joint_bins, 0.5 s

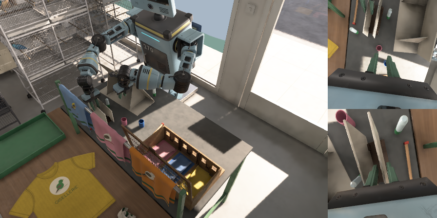R joints 97 8 -111 48 114 -61 -54, 597 -54 100, 1 26 -96, 100 -4 0, 25. L joints 99 38 -80 93 98 -85 -37, 500 142 275, -1 -29 -96, -100 3 0, 24. Torso joints 499. Base. Camera 1084 1056 1242, -50 -48 -72, -70 72 0

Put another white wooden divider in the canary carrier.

128 127 128 127 128 127 128 0 128 128 128 128 128 128 128 56 128 128 128 128
